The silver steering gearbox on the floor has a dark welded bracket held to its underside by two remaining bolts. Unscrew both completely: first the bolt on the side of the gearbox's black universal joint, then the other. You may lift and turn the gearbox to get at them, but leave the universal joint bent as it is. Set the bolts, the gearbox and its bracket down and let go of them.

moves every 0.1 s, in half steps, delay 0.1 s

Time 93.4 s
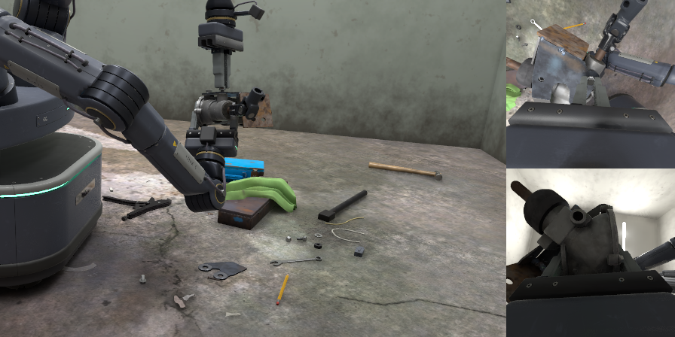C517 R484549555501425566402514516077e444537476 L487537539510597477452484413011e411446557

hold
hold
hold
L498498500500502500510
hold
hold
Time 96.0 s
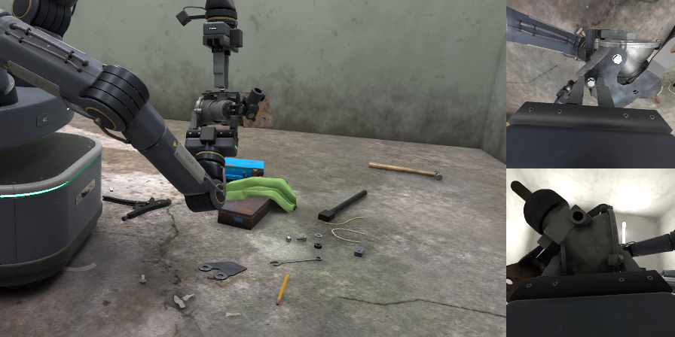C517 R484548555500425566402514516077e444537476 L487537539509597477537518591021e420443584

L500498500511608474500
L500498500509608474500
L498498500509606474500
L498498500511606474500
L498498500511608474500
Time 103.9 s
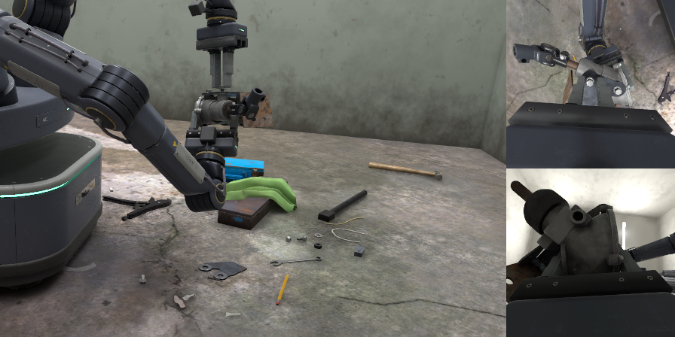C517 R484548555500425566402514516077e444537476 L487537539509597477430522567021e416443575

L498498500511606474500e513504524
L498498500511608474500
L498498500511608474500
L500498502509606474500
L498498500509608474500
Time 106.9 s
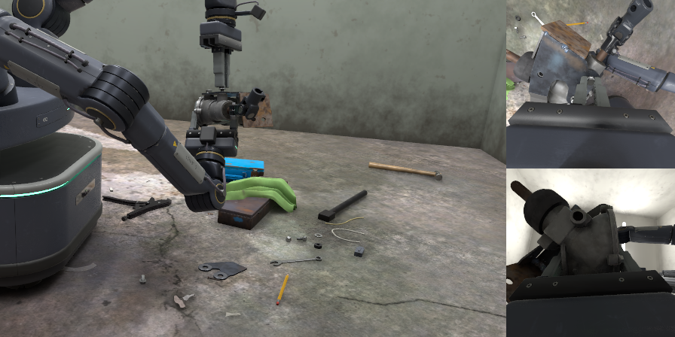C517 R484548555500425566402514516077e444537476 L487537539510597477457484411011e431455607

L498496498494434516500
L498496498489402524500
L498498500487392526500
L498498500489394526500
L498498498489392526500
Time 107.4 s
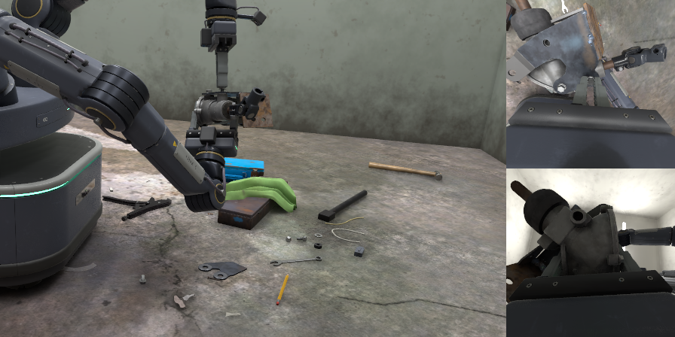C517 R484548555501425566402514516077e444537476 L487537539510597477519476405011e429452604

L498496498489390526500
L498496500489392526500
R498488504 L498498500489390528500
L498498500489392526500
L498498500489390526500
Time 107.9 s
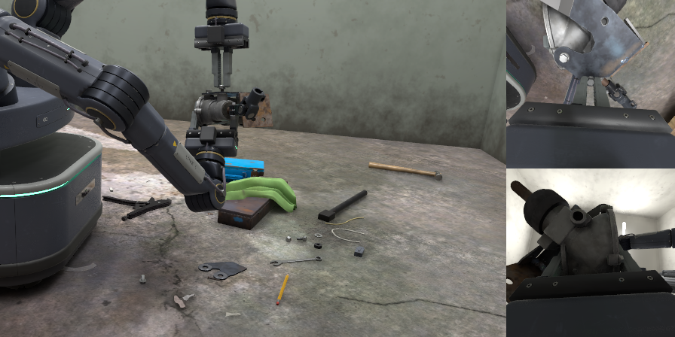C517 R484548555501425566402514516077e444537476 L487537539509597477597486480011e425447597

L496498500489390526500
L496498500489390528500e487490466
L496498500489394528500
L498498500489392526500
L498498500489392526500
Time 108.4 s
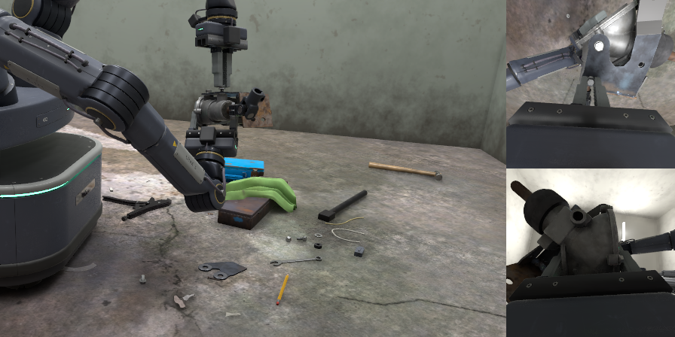C517 R484549555501425566402514516077e444537476 L487537539510597477568510572011e421444588

L496498500489390528500
L496498500489392528500
L496498498489394526500
L498498500489392526500
L498498500489390526500
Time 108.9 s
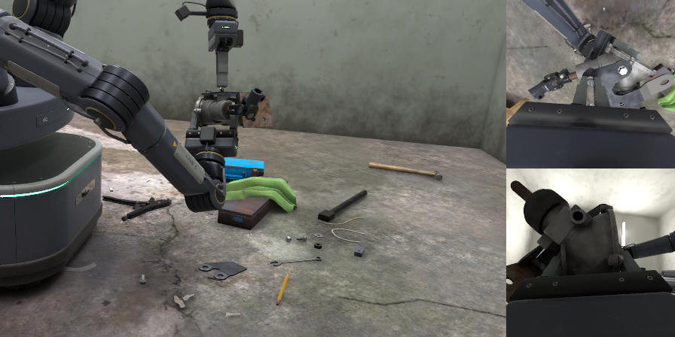C517 R484548555500425566402514517077e444537476 L487537539510597477471525593011e418443580

L498498500487392526500
L496498498489392526500
L496498500489390528500
L498498500489394526500
L498498500489392526500e489508458
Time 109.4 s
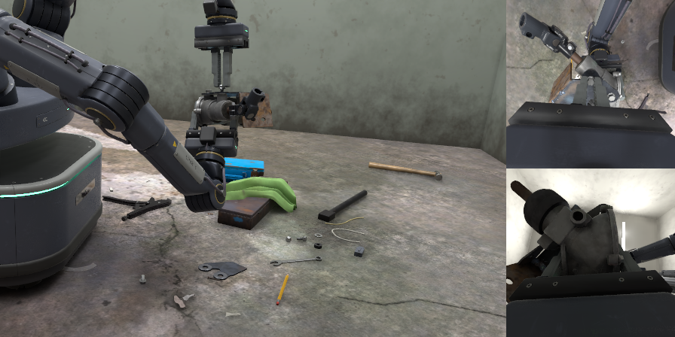C517 R484548555501425566402514517077e444537476 L487537539510597477403514519011e415443571

L498498500489394526500
L498498500489392526500
L498498500489394526500
L498498500489392526500
L498498500493418520500
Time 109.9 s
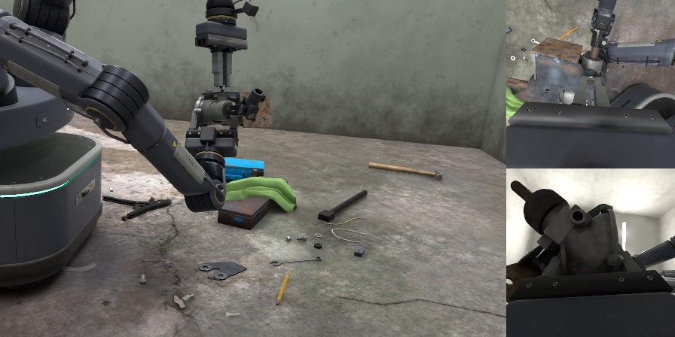C517 R484549555501425566402514516077e444537476 L487537539510597477433489427011e412445561

L498498500496460510500
hold
hold
L498498500500500500500
hold
hold
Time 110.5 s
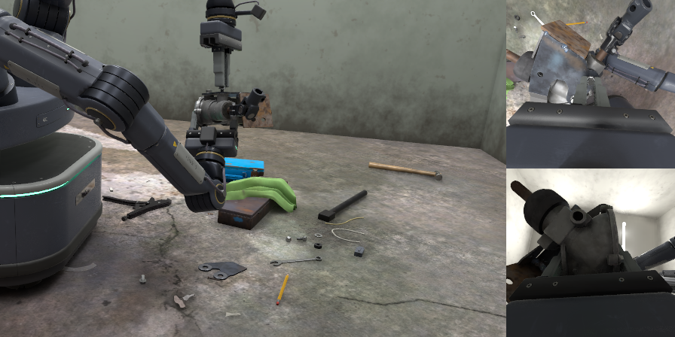C517 R484549555500425566402514516077e444537476 L487537539510597477457483411011e411446558

L498498500500500500510
hold
hold
hold
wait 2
L500498502502520494500
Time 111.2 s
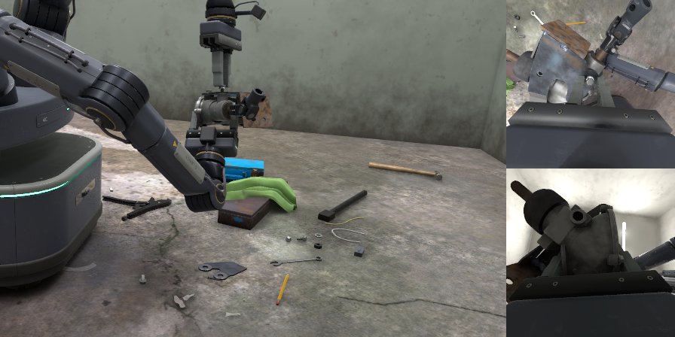C517 R484549555500425566402514516077e444537476 L487537539510597477457483411021e411446557

L500498502506556486500
L500498500509582480500
L498498500509590478500
L498496500509592478500
L498496502509590478500
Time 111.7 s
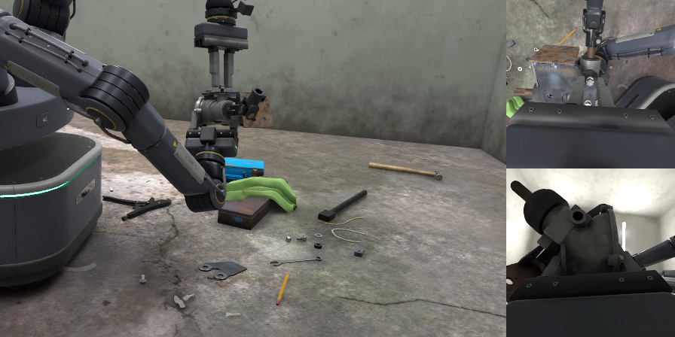C517 R484549555500425566402514516077e444537476 L487537539510597477412498452021e412444563

L500498500506572484500
L500498500502536492500
hold
hold
L498498500500500500479
hold
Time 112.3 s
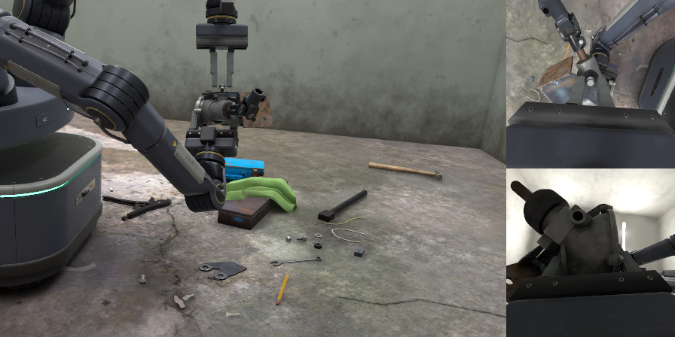C517 R484549555500425566402514516077e444537476 L487536539510597477401508491021e414443568

L498498502
hold
hold
hold
L498498500500492502500
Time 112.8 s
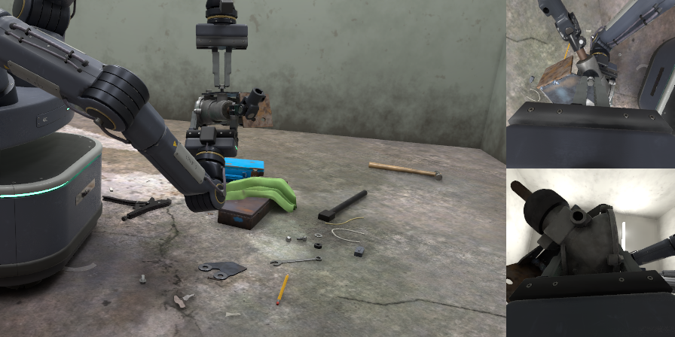C517 R484549555500425566402514516077e444537476 L487537539510597477401508492011e414443568

L498498500496462508500e495506478
L498498500494428516500
L498500500491414520500
L498498500491410522500
L498498502491410522500
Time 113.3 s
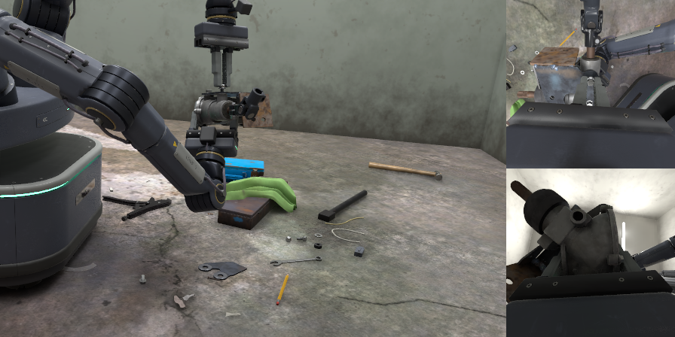C517 R484549555500425566402514516077e444537476 L487537539510597477418495442011e412444562

L498498502491416520500
L496496502496448512500
L496492502
L496490502
L498488502
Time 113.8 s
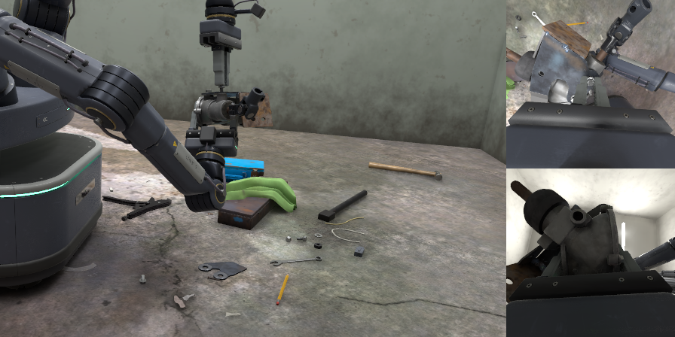C517 R484548555500425566402514516077e444537476 L487536539510597477457484411011e410446557

L498484504
L498480504500500500500
L496480506
L498480506
L498476506
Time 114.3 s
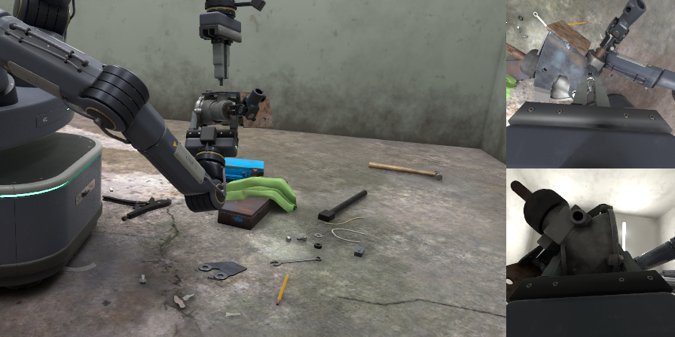C517 R484548555501425566402514516077e444537476 L486532540510597477456484411011e409444558

L496476506
L496484504
hold
hold
hold
L494490506
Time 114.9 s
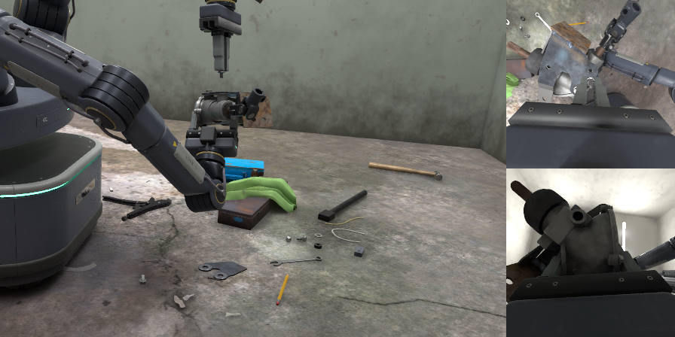C517 R484549555500425566402514516077e444537476 L486528541510597477456484411011e407443560

L486482514502502498500
L471484525506504494500
L459496537512506492500
L447516549516508490500
L438534558518508486500
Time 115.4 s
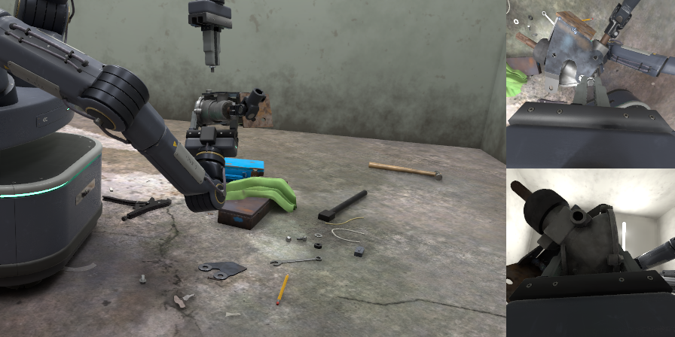C517 R484549555500425566402514516077e444537476 L479527547513598483453491412011e401438561

L440548566520510487500
L450558569520508487500
L458568571520506487500
L466570569518506486500
L474576567516504486500
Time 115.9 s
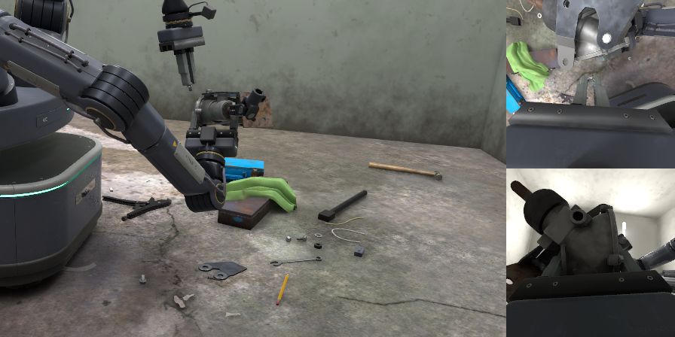C517 R484549555500425566402514516077e444537476 L466542565525597499447513416011e391434562

L480582569514500486500
L486580566510498486500
L490580564506496484500
L494584564504492484500
L496586564502490484500
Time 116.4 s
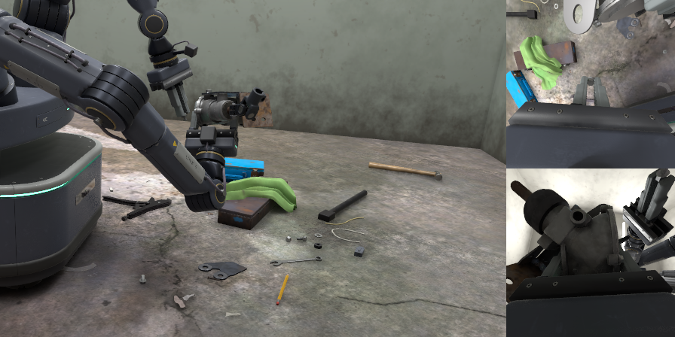C517 R484548555500425566402514516077e444537476 L462565583537592509451528418011e406438568

L498584558498488484500e611566605
L500584556492484484500e603582603
L502588556488480482500e593598601
R498488502498500492500 L503590554486478482500e581612602
R498488502496500490500 L501590552484478482500e563620600
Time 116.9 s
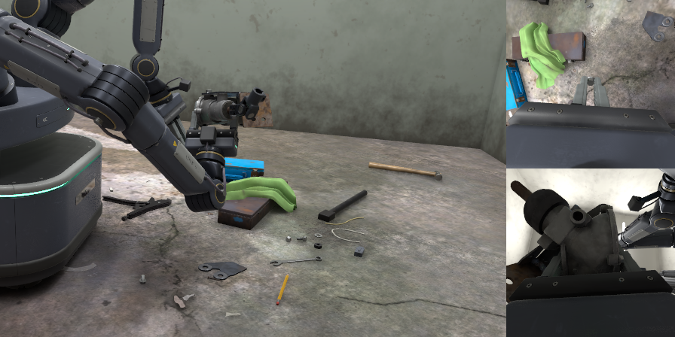C517 R484549555500425567402514516077e444537476 L462589599549587512468530410011e435458594

L501590552480476481500e547624601
L499592550476472481500
L495592546476472481500e501632628
L493594542476474483500e472636639
R498488504 L493590538476474485500e450632629
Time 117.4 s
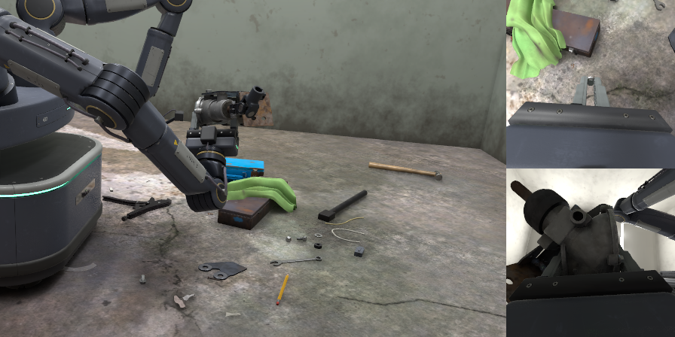C517 R484549555499426567403516516077e445536476 L461615612560580509495515401011e444491624

L497586528478478487500e447616597
L499582522484484490500e448604571
L506570512492492494500e457586543
L508560506
L508548502
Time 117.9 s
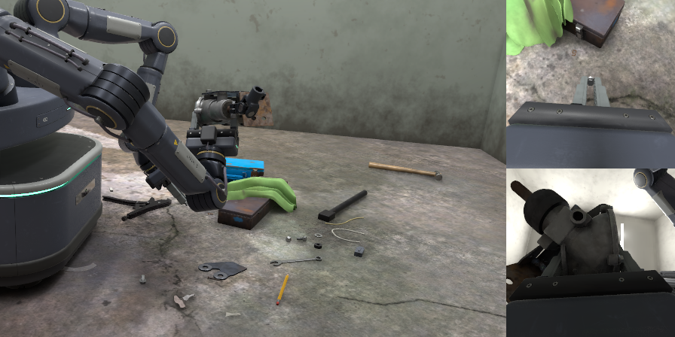C517 R484548555499426567403515516077e445536476 L462637618566575507511500401011e431521647

L508538502500500500500
L506526502
L504518500
L502506500
hold
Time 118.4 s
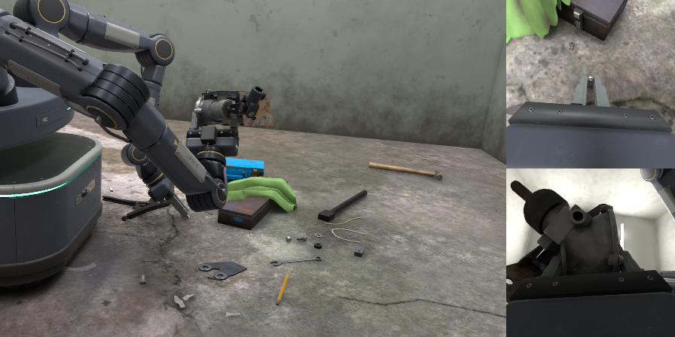C517 R484548555499426567403515516077e445536476 L464646618566575507511500401011e430530647

hold
L500498500500500500511
hold
hold
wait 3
L498494500
